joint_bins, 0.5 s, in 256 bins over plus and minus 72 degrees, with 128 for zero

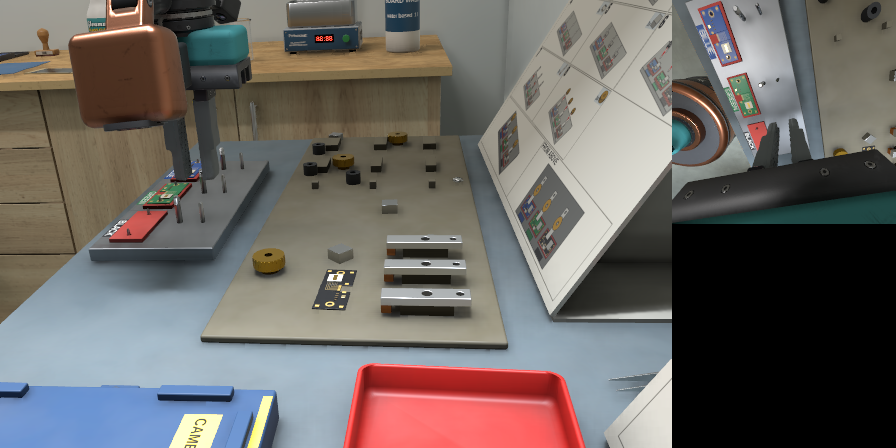R joints 5 6 99 0 75 100, 712 -52 63, 0 1 -100, 97 -25 0, 15. Camera 769 -624 230, 11 92 -38, 99 -14 -5

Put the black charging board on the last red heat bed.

141 143 109 127 131 119 36
